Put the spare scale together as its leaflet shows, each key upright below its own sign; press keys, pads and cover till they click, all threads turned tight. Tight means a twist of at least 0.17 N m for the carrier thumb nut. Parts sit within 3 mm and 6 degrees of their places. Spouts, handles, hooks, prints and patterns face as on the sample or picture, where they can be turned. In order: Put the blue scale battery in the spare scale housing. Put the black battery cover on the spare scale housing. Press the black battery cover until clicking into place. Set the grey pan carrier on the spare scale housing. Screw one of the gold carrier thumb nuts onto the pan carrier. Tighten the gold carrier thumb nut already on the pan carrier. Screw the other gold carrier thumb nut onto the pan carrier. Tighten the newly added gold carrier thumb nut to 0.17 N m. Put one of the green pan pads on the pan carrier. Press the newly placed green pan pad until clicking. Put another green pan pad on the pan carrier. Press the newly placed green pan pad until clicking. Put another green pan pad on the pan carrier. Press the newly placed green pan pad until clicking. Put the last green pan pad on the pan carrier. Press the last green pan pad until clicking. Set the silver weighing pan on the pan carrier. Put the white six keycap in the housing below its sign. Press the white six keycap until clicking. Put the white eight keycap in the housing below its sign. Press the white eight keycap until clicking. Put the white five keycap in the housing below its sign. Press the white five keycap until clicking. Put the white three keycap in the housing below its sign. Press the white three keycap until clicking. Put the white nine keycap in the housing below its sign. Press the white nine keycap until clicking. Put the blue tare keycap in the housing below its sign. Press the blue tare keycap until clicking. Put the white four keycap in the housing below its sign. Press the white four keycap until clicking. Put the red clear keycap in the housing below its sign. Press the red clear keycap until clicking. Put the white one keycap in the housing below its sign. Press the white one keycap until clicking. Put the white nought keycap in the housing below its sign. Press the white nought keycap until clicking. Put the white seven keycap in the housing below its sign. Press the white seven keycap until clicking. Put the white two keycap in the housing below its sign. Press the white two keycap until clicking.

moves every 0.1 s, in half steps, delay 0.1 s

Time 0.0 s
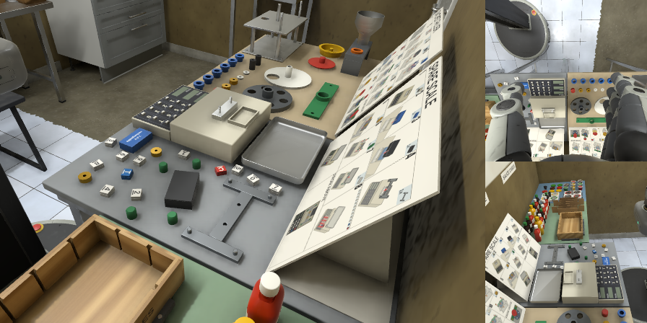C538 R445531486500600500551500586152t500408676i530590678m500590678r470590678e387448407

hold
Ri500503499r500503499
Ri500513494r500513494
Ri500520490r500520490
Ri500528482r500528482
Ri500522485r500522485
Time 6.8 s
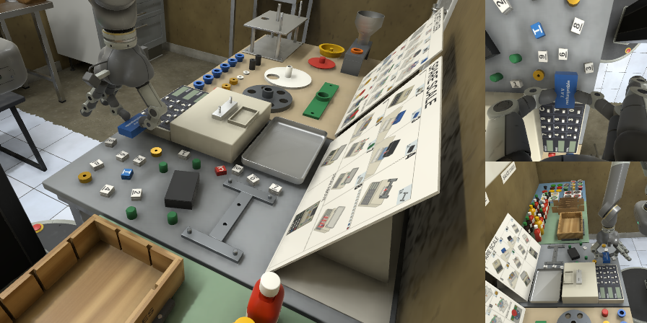C538 R450596410501600500411501546030t500471658i530614666m500524660r470614666e395451380

R607456517m500491496
R617476518t500507497i500501499m500490496r500501499
R618486521i500501499r500501499
R618486521
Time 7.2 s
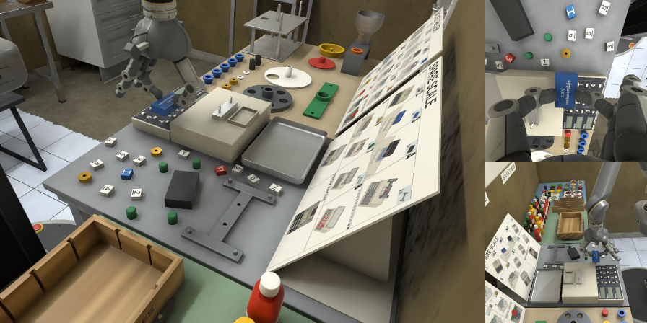C538 R474588414500600500411500546030t500471658i530607671m500524660r470607671e407458378

R618486521i500502499r500502499
R617490518
R605504516
R589520515
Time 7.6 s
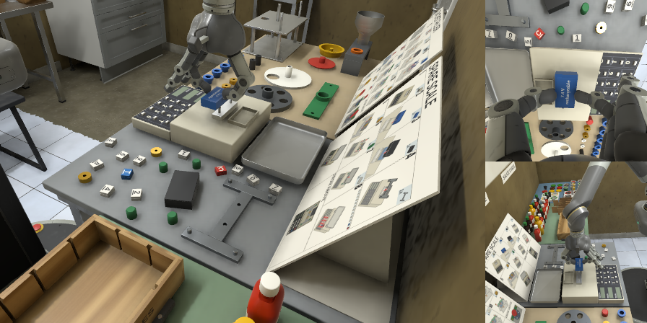C538 R499585418499600500411499546030t500471658i530606671m500524660r470606671e423471381

R555532510
R524534504
R504520501
R500504500
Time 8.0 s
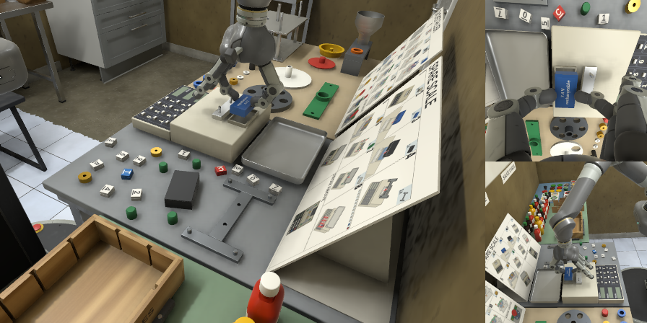C538 R509592420499600500411500546030t500471658i530607671m500524660r470607671e430478383

hold
hold
R498502500
R498506498
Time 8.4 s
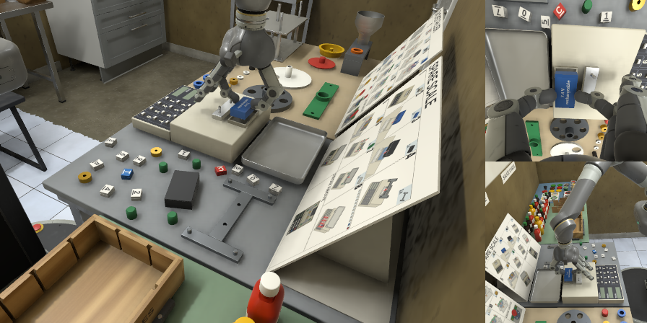C538 R510592420500600500411500546030t500471658i530607671m500524660r470607671e430478383

R500508498
R500508498
R500508500
R500508500
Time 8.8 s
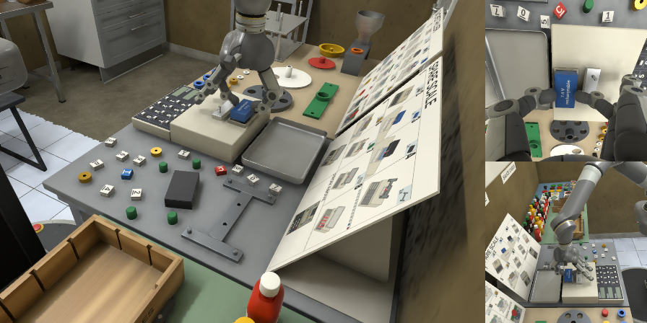C538 R510594420500600500411500546030t500471658i530607671m500524660r470607671e430479382

R500508500
R498510500
R498508500
hold
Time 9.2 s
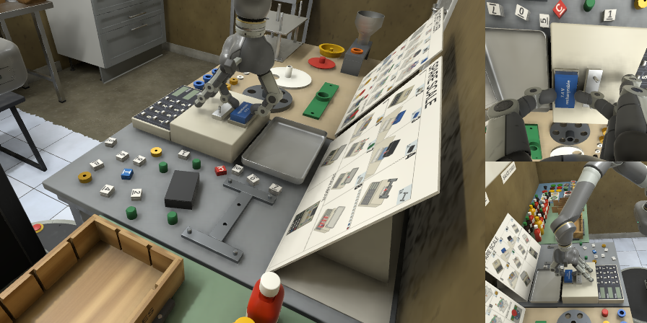C538 R510596420501600500411500546030t500471658i530607671m500524660r470607671e431480382

hold
R500500500
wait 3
Rt500504498m500493497
R500502500500498502500t500501500i500501500m500499500r500501500
Rt500499500m500501500
Rt500497500m500503500
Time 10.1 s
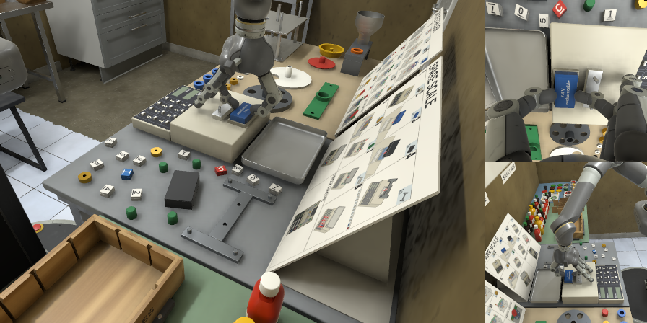C538 R510596420500600500411500545030t500471658i530607671m500525660r470607671e431480382

Rt500496500m500504500
Ri500499501r500499501
R500498500t500499500i500506496r500506496
R498490500i500511492m500501500r500511492
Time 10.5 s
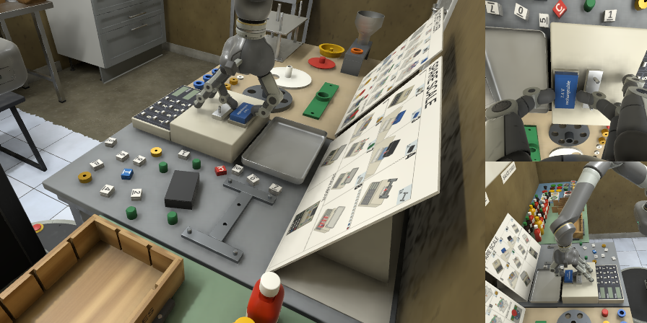C538 R510596420500600500411500545037t500468658i530608670m500528660r470608670e431480383

R496482501502500502500i500508494r500508494
R485484505503500507500i500505496r500505496
R476492510503500507500i500505496r500505496
R476500512503502505500
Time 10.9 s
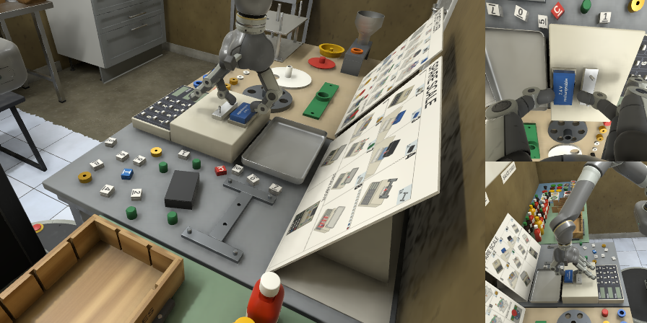C538 R507593421497600501411496545037t500468658i530614666m500529660r470614666e430479382

R478506510i500506495r500506495
R487514506i500505496r500505496
R495518503i500505496r500505496
R500516500i500505496r500505496
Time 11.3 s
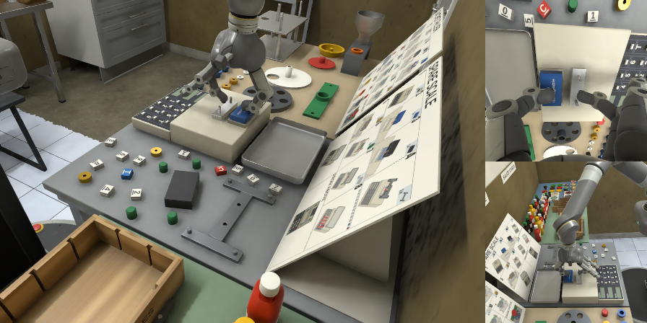C538 R503595423496600502411495546037t500469658i530618663m500529660r470618663e430478382

R500514500i500505495r500505495
Ri500504496r500504496
Ri500504496r500504496
Rt500498503
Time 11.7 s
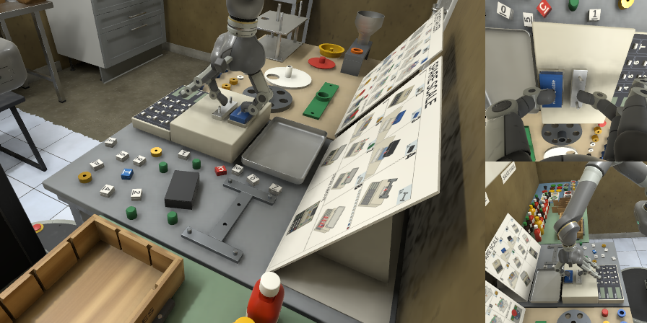C538 R504596423497600502411496546035t500470656i530620661m500529660r470620661e430478382

hold
R498508500t500493504m500505500
R498488498t500486509m500510506
R497466491501506504500t500484510i500505496r500505496
R492456476502538502500m500506505
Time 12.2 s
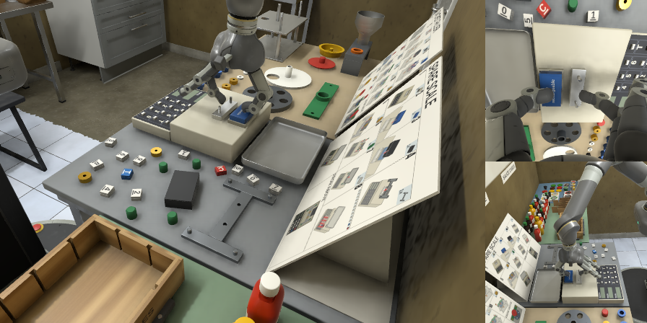C538 R503593422495600502412495547053t500460663i530621660m500537665r470621660e428477382

R482462462500574500500t500498501
R481478460500592500500t500503499i500501499m500501501r500501499
R484492465502598502500t500504498
R485502467502600502500
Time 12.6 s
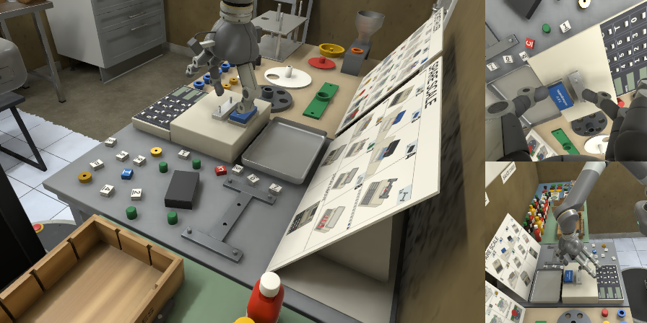C538 R500587414498600505459494591058t500458665i530625657m500539667r470625657e421469381

R485504469500600500500t500501499
R483506471500600500500
R483506471500600500500
R485508469500600500500
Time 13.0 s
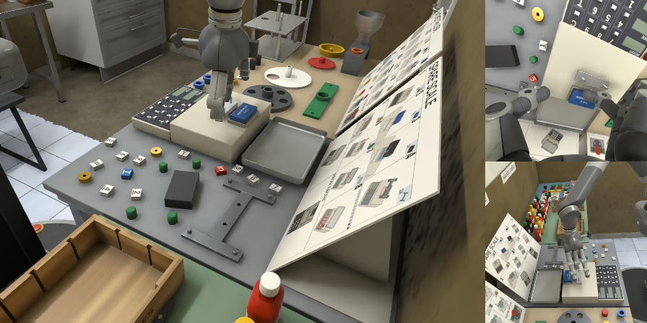C538 R497589407502600506535494594057t500459664i530625657m500539667r470625657e416464383

R485506469500600500500
R485506469500600500500
R485508471500600498500
R485508471500600498500
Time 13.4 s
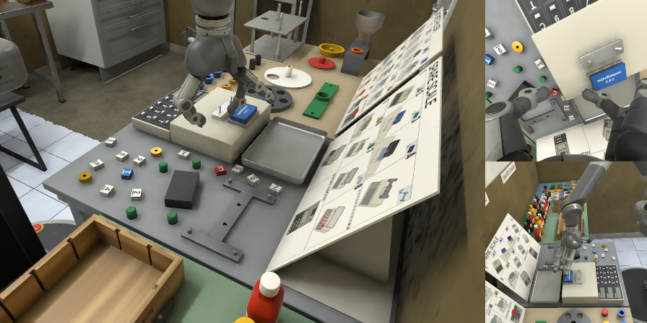C538 R494590400506600503590493542057t500459664i530625657m500539667r470625657e412460388

R484506473500598500500
R487506471500598500500
R487508471498600500500
R487508471498600500500
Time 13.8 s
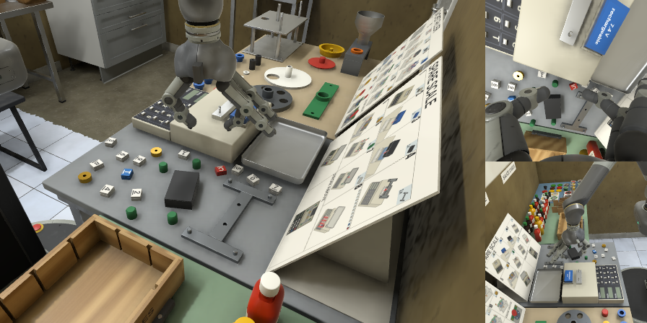C538 R491592394507600498594493467057t500459664i530625657m500539667r470625657e410459395

R487506471498600500500
R485508471498600500500
R485508471498600500500e506508538
R487508471498600500500e508510536
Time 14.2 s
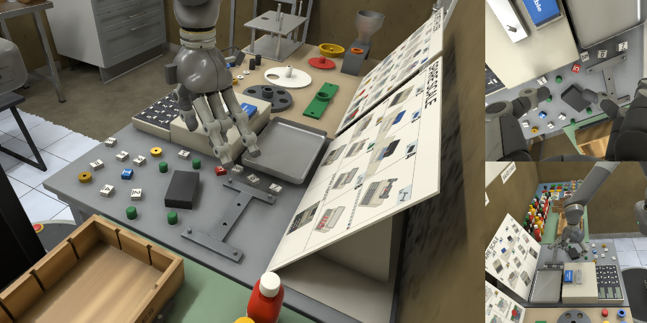C538 R487594387503600493544492411057t500459664i530625657m500539667r470625657e411460402

R487506471498600500500e509512530
R487508469498600500500e512516526
R487508469498598500500e514518525
R487510469498598500500e518520523
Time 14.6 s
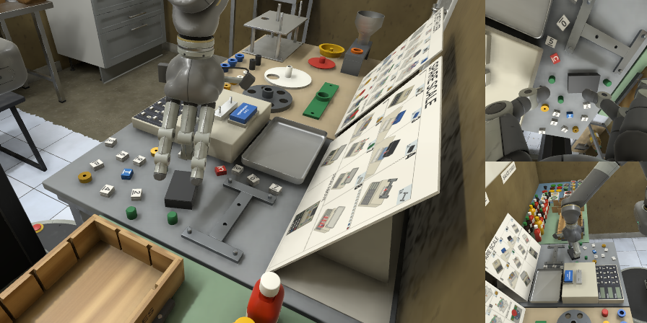C538 R484595381497600492469491405057t500459664i530625657m500539667r470625657e413464408

R489510470500600500500e521520522
R489512472500600500500e521524520
R487516471498598502500
R485524469500598502500
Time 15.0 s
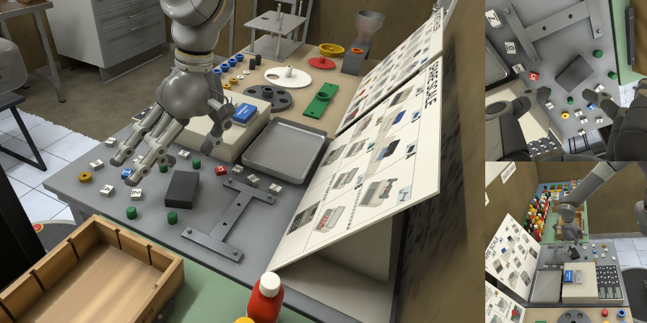C538 R482598374492600496412491454057t500459664i530625657m500539667r470625657e418469413

R487530469500594500500
R490536476500570500500
R494538489500540500500
R497524495498518500500
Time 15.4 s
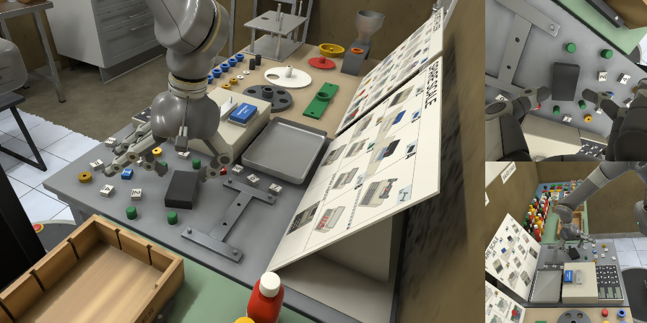C538 R480606369490600501401490506057t500459664i530625657m500539667r470625657e424475414

hold
R500500500500498500500
R500500500
hold
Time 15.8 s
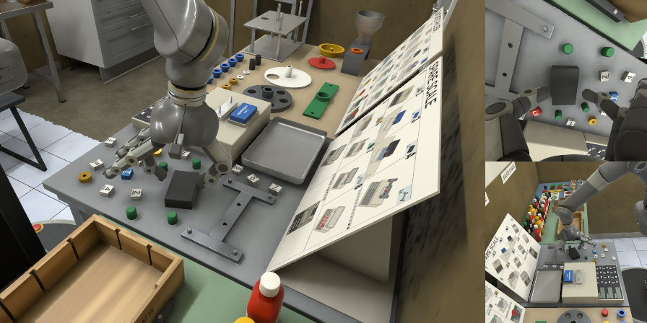C538 R480607369490600501401490508057t500459664i530625657m500539667r470625657e424476415

hold
R500506500
R500514500
R500520500
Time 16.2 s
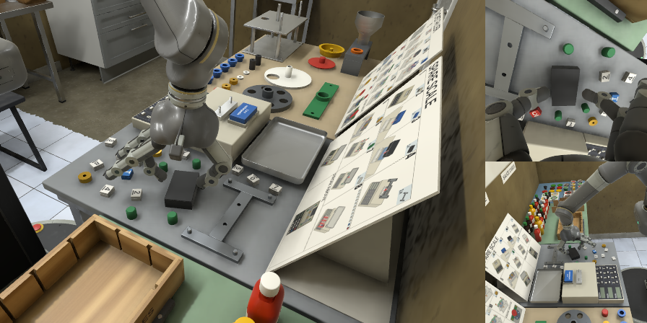C538 R480608369490600501401490508057t500459664i530625657m500539667r470625657e425477415

R500520500
R500518502
R500514502t500502498m500496494
R500508500t500504493m500495493
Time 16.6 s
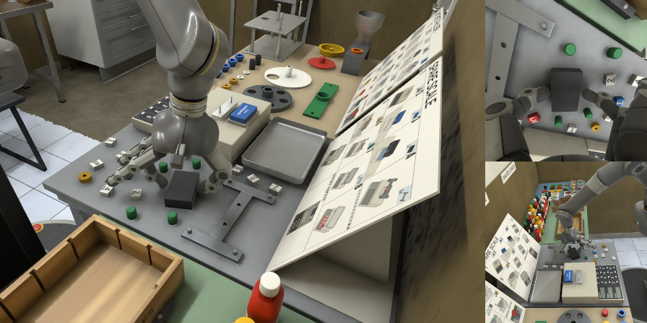C538 R479612370490600501401490508055t500460664i530625657m500538666r470625657e427479414

R500504498t500504494m500495494
Rm500496498
Rt500499503i500499501m500498500r500499501
Rt500499505i500495504m500496500r500495505
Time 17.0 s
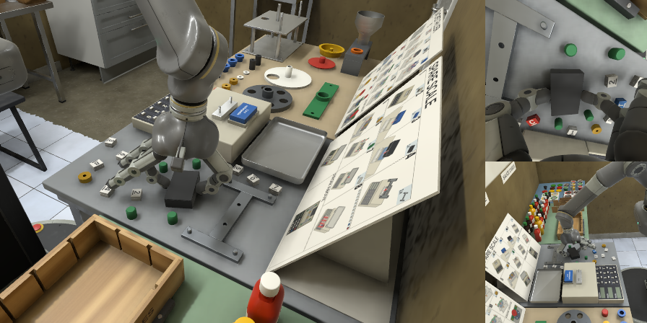C538 R480613369490600501401490508049t500462659i530625657m500535661r470625657e427479414

Rt500500505i500493506r500493506
R500496500t500504500i500493506m500495497r500492506
R500482502t500507497i500492506m500493496r500494505
R503466505500492500500t500508496i500492506m500492496r500495504
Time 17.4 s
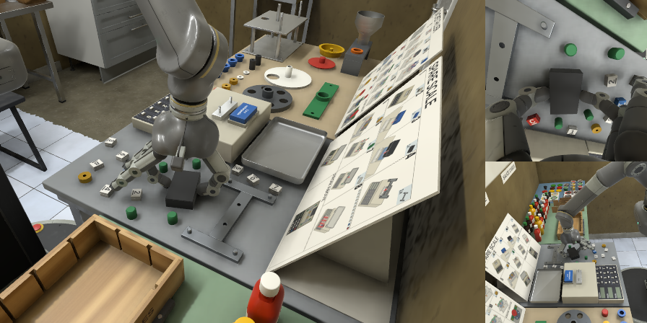C538 R480611369490600501401490508048t500462662i530617663m500533660r470613666e426478414

R509454516500462500500t500508496i500492506m500490497r500497502
R516452527500430500500t500508496i500492505r500496502
R515462529500410502500t500507496i500492505r500497502
R516474527500402502500i500493504r500495503
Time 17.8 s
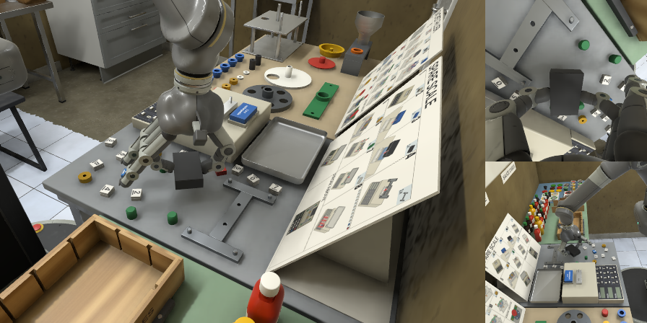C538 R482602374491600496408490462047t500463660i530607670m500533660r470609669e420472414

R516480525500400500500i500493504r500493504
R516482525500400500500i500494503r500495503
R514484527500400500500i500495503r500496502
R514486527502400500500i500496502r500496502
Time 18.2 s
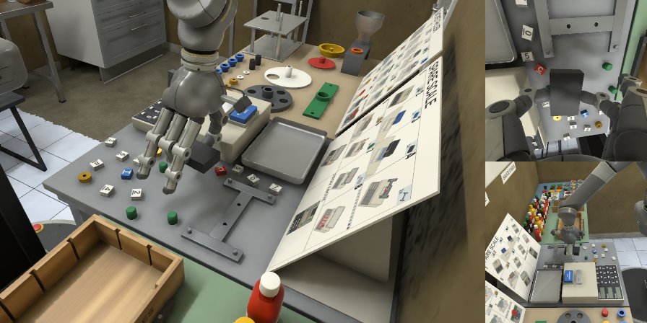C538 R486598380496599491461490408047t500463660i530600674m500533660r470603673e416466410

R514488525502402500500
R516488525500400500500r500496502
R516486527500400500500
R514486527502400500500i500498500r500497501
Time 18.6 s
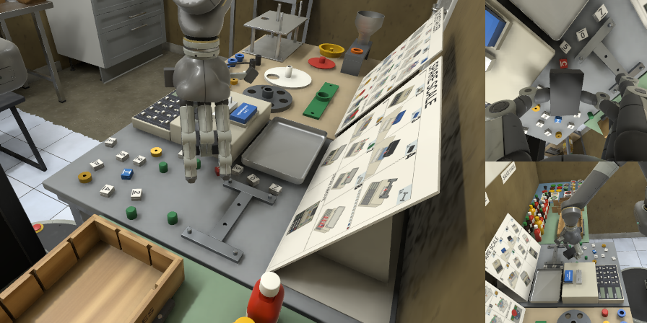C538 R489595386503599491537490408047t500463660i530597675m500533660r470599675e413462404

R514486525502402500500
R516486525502402500500i500498501r500498501
R516488525500400500500r500497501
R516488525500400500500
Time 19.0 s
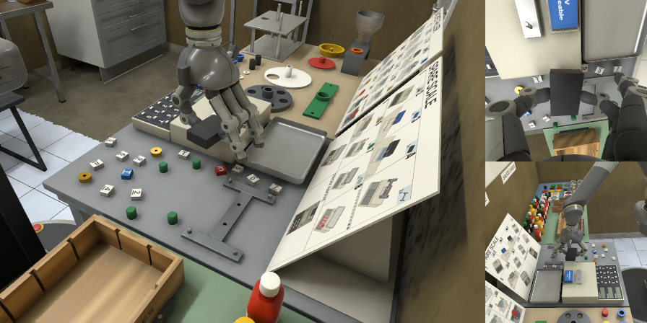C538 R493592392508600496591491459047t500463660i530596676m500533660r470596676e411460396

R516486525502400500500
R516486525502400500500
R516486523502400500500
R518488525502400500500
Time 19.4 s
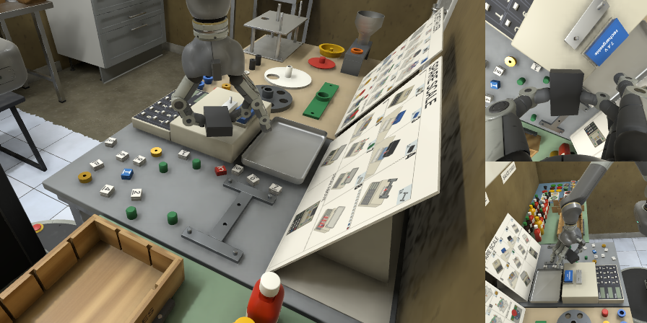C538 R496589398509600503593491535047t500463660i530595677m500533660r470594676e412461388

R518488525502400500500
R516488525500398500500
R518490525500398500500
R518492527502400500500
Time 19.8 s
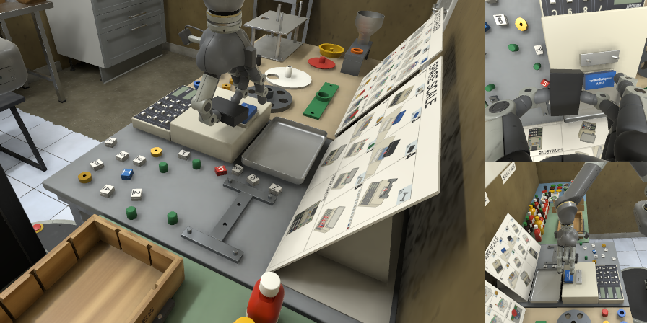C538 R500587404504600508542491590047t500463660i530595677m500533660r470594676e416465381

R519494530502400500500
R517496529500400500500
R517500529500400498500
R519504530500400500500
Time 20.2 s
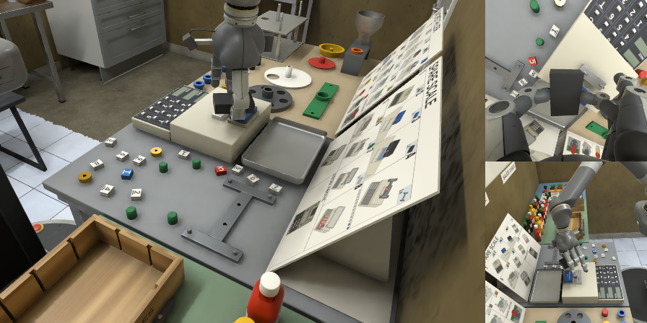C538 R504586410497600509466491594047t500463660i530595677m500533660r470594676e423471377

R521510532500400500500
R522516538500406500500
R518522536500432500500
R513524529500460500500
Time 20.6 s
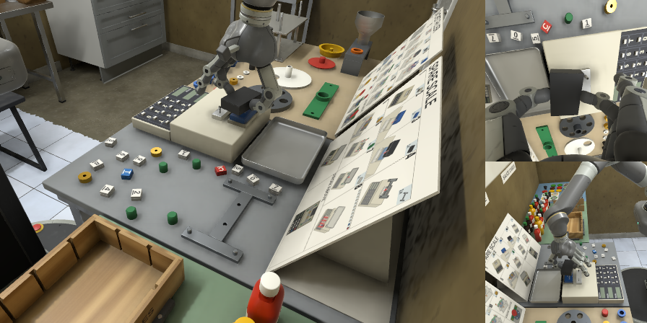C538 R508589418491600505415490553047t500463660i530595677m500533660r470594676e431481379

R507516516500482498500
hold
hold
hold
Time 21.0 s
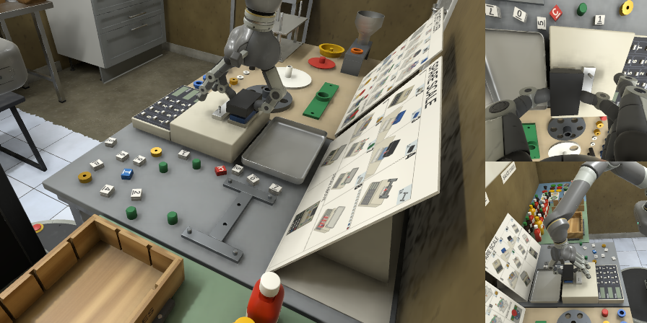C538 R509591420492600504411491545047t500463660i530595677m500533660r470594676e432482380

hold
R500502500
R500506500
R500510500
R500510500
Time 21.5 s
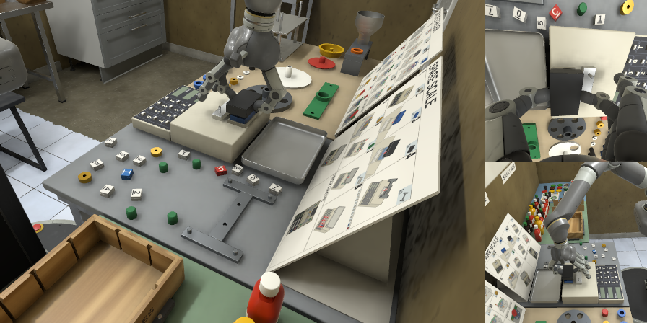C538 R509592420492600504412491546047t500463660i530595677m500533660r470594676e433483380

R498510500500498502500
R498510500
R500510500500500500500
R500510500
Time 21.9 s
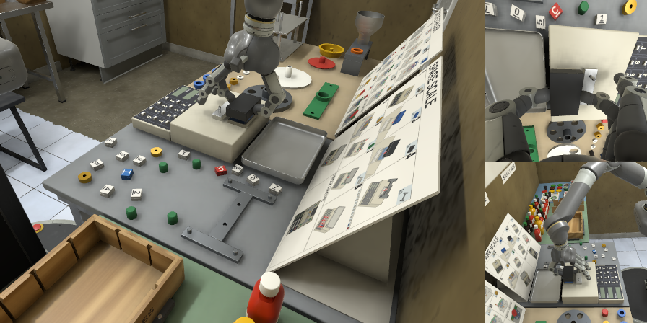C538 R509594420491600504411490545047t500463660i530595677m500533660r470594676e434484380

R498510500
R500510500
R500510500
R500510500
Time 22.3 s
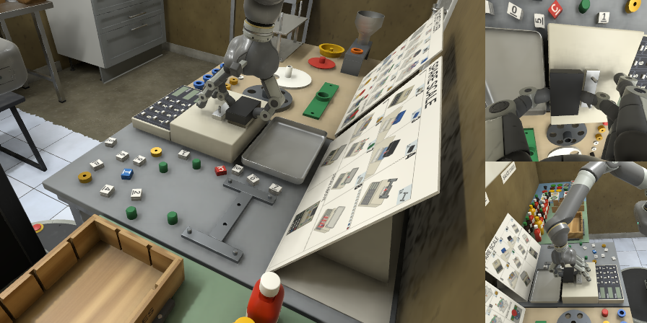C538 R509597420491600504411490545047t500463660i530595677m500533660r470594676e434485380

R500506500
R500502500
hold
hold
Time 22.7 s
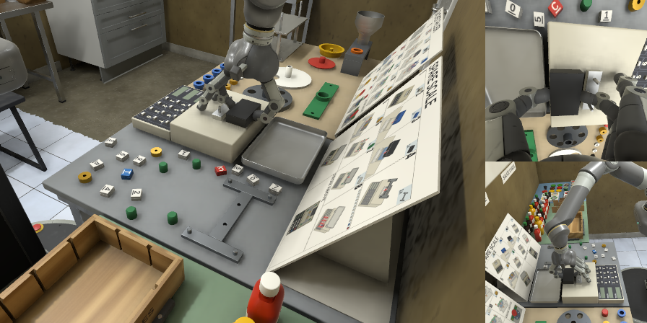C538 R509598420491600504411490545047t500463660i530595677m500533660r470594676e435486380

Rt500503499m500495499
R500498500t500499500m500499500
Rt500499501m500501500
Rt500497505m500503503
Rt500497506m500504505
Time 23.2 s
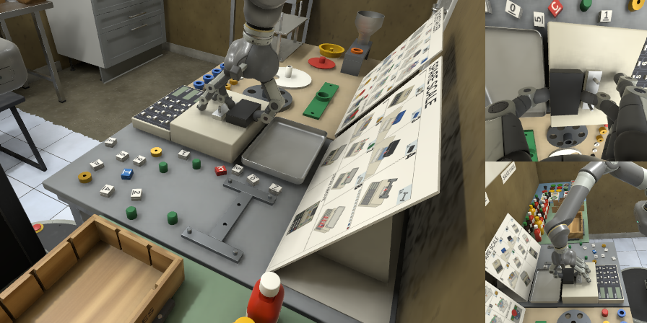C538 R509598420491600504411490545051t500461661i530595677m500535661r470594676e435486380

Rt500498505
Rt500500501i500508496m500502504r500509496
R498496500i500512493m500502503r500513494
R498482500i500511494m500503503
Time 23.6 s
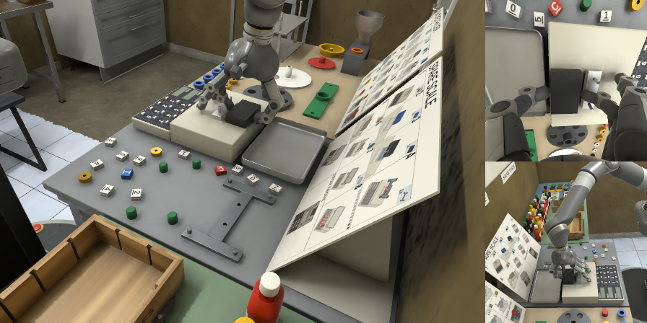C538 R509597420491600504411490545055t500459666i530601674m500537665r470601674e434485380

R498466500t500500499
R500458500i500509494m500501501r500508494
R500464500t500502496i500518486m500495493r500518486
R502480500t500505493i500517487r500517487
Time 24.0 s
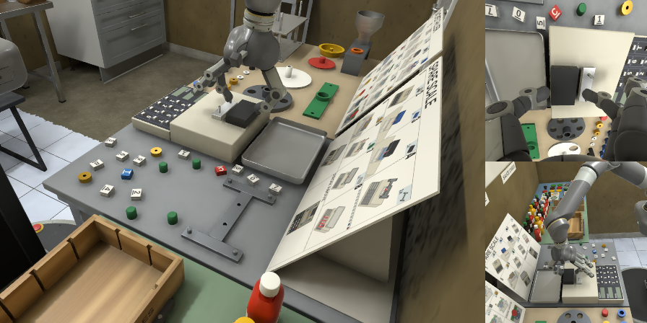C538 R509589420491600504411491545055t500459665i530613666m500538666r470612666e432482380

Rm500495494
R500502500m500496498
Rt500501498
Rm500497500
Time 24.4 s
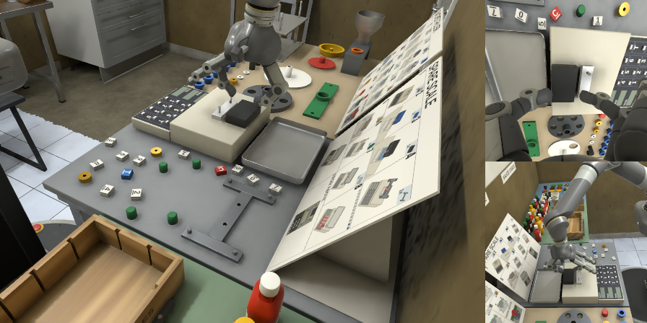C538 R509589420491600504411490545044t500464657i530624657m500532660r470624657e432482380

Rt500501501
Rt500503501
R500504500t500500501i500500501m500497499
R498518500500500498500t500498500i500501500m500500499
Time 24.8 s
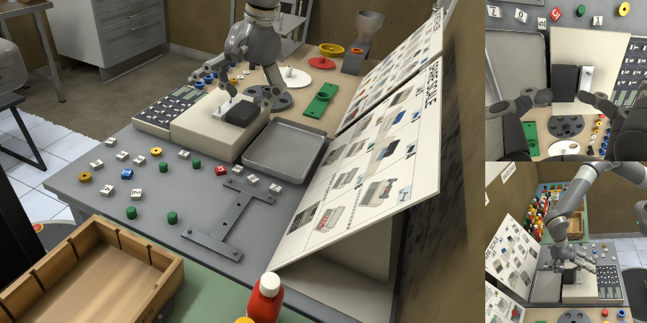C538 R509589420491600504411490545041t500466658i530625657m500530660r470624657e432482380

R493526503499500496500t500501500m500501500
R482514509497500495500t500502500
R473500514497500495500m500501501
R471500513
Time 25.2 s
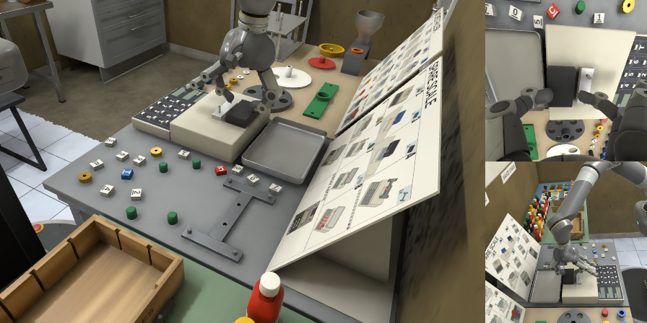C538 R506593422494600502411494545041t500466658i530624658m500531660r470624657e430480380

R478506508500500498500
R489514504
R498516502
R500518500
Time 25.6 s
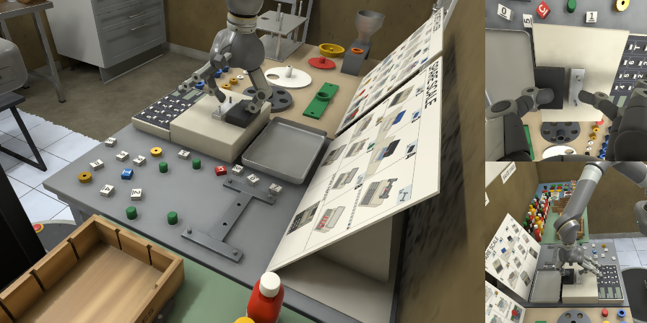C538 R503595423496600502411495545040t500467657i530623658m500531660r470624657e430478380

R498524502
R498528502
R496528501
R493526503t500498504
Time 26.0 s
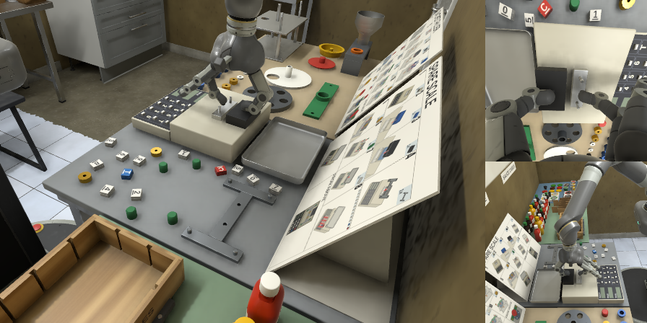C538 R504596422498600502411497546038t500469654i530623658m500531660r470624657e430479381

Rt500497505
Rt500497506
Rt500496506
R494516501t500501505m500495499
R498486498t500502504m500495500
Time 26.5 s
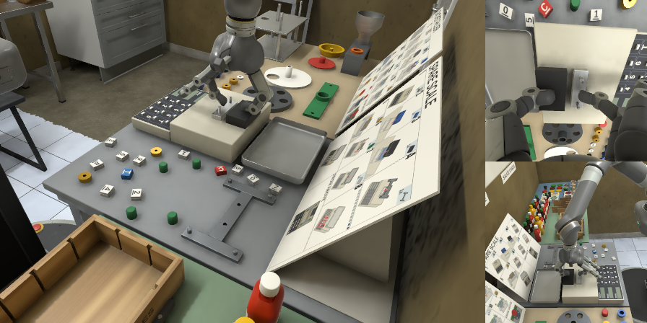C538 R504596422498600502411498546039t500469654i530623658m500531660r470624657e429478381

R501464482
R502460443t500501500i500501499m500498499
R500478409t500503499i500498501m500494498r500496504
R499512390t500499500i500501499m500499500r500501500
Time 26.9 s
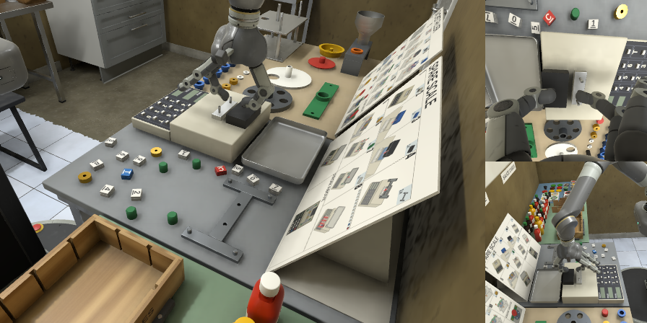C538 R504589414496600502411495545032t500471658i530623659m500526660r470624657e426475375

R498534384502500502500t500501499i500501499m500496499r500498501
R498542382t500500501m500503501r500502498
R499540380500500502500t500501500i500505496r500502498
R498542382m500503501r500503497
